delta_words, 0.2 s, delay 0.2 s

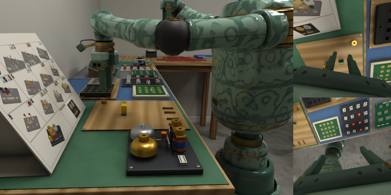R 91 -37 1145, 0 100 0, -6 0 100, 110. L -141 184 808, 1 100 0, 33 0 94, 34. Base. Camera 266, 0 27 96, 100 -1 0

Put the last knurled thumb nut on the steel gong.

R right 0 tipaway 0 L left 20 down 22 away 48 ccw 16 B500500500
